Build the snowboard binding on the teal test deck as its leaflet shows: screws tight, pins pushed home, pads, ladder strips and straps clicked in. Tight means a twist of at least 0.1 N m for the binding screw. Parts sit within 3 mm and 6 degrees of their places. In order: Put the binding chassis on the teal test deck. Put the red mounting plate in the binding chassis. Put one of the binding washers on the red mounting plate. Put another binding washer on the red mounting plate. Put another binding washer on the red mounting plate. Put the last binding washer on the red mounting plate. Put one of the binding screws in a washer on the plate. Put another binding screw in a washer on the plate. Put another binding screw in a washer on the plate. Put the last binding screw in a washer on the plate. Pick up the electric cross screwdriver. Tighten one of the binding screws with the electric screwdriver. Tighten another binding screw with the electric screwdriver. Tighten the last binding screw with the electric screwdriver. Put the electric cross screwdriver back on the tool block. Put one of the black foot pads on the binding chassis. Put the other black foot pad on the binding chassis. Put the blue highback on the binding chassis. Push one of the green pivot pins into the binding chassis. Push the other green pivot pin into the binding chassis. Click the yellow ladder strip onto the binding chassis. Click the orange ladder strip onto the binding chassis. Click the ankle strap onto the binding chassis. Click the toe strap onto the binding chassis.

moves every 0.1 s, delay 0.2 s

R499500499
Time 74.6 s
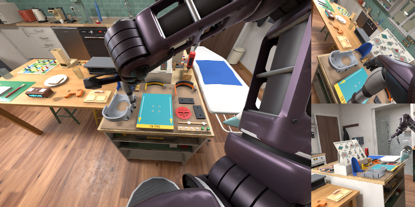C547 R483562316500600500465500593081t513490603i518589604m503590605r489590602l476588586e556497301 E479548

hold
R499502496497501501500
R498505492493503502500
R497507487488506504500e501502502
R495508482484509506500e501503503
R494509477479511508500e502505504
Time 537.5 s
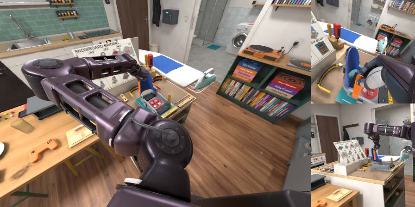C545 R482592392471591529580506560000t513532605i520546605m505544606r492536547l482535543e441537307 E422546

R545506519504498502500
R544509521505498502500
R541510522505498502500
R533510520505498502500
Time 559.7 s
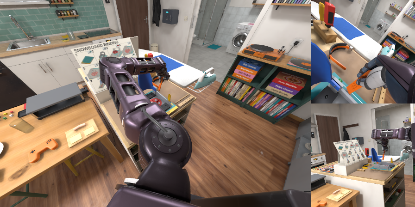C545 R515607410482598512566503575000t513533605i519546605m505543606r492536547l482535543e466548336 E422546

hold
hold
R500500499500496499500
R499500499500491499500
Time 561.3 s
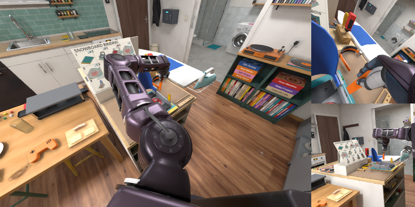C545 R514606411485599505539501592000t513533605i520546605m505543606r492536548l481535544e470546338 E422546

R498510498500498500500
R499509498500498500500
R499507498
R500504499
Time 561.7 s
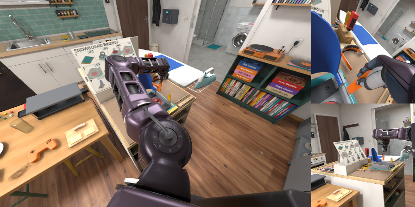C545 R514610410485599504536501593000t513533605i520546605m505543606r492536548l481535544e470548339 E422546

R499502498
hold
R498499497
R498499497
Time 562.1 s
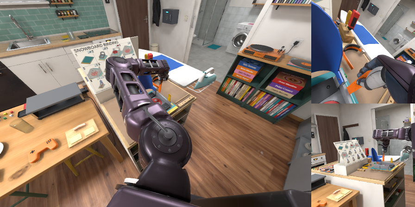C545 R513612410485599504536501593000t513533605i520546605m505543606r492536548l481535544e470549339 E422546

R499501498
R500503499
R500504499
R500505499
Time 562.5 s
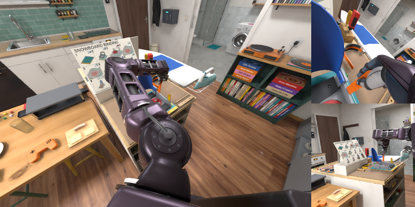C545 R513612410485599504536501593000t513533605i520546605m505543606r492536548l481535544e470549339 E422546

R500506499
R500507499t497509497i499494497r500500499
R499507500t497510496i499493497l501500499
Rr500501499
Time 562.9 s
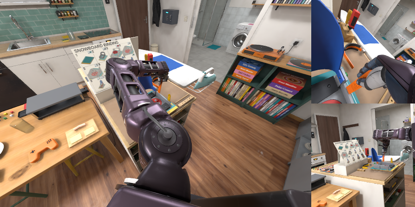C545 R513613410485599505536501593000t513533604i520546605m505543605r492536548l481535544e470550340 E422546

Rm500496499
Rt498509497
hold
R497502499
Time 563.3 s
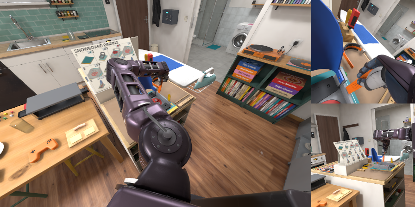C545 R513614411485599505536501593000t512534604i520545604m506544606r492536547l482535543e470550340 E422546

R497498500
R498495500499500500500m499493497
R499491500
R500487500t499508498i498496499m499494497
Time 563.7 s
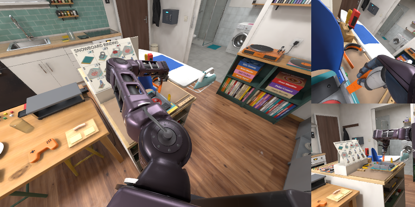C545 R513613410485599504536502593000t512534604i520544604m506545607r492536547l482535543e470550339 E422546

R501486499t499507498i499497499m500495497
R502487499l500500501
R502489500r500499501
R501493500
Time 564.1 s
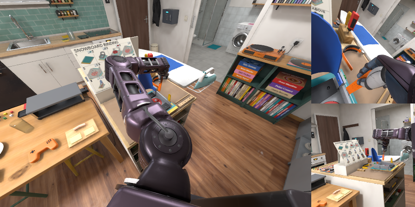C545 R513608411485599504536502593000t512533605i520545605m506544606r492536547l482535543e470548339 E422546

hold
hold
hold
R500504497500504499500t500507497
R501508496500508499500
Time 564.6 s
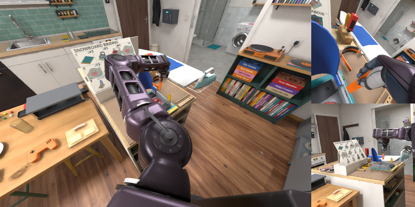C545 R514606411485599504536502593000t512533605i520545605m506545606r492535548l482535544e470547339 E422546

R501510495500509499500
R501510495500508498500
R501508496500506498500
R500506498
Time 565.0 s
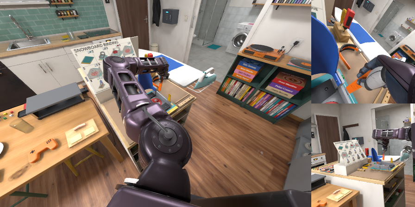C545 R514609410486599505544502590000t512533604i520545605m506545606r492535548l482535544e468548338 E422546

R499503498
Rt501507498
R498499497
R498500497
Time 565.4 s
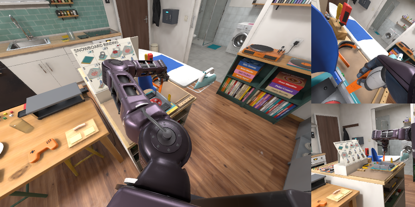C545 R514612409488599506549501587000t512533604i520545605m506544606r492535548l482535544e467550337 E422546

hold
R500502498
R500504499
R500505499
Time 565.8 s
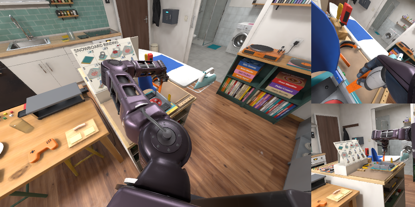C545 R514612409489599506549501587000t513533604i520545605m506544606r492535548l482535544e467550337 E422546

R500506499
R500507499t500508498i498495498m499494498
Rt500509497r500501499
R498506500t500510497m499494498l500500499
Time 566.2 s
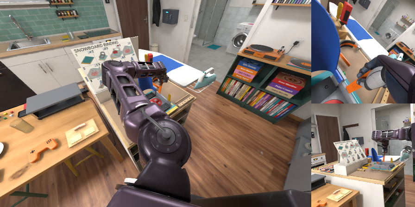C545 R514614409489599506549500587000t513533604i520545605m506544606r492535548l482535544e467551337 E422546

Ri499494498m499494497
hold
R498505499t499509497
R498502499
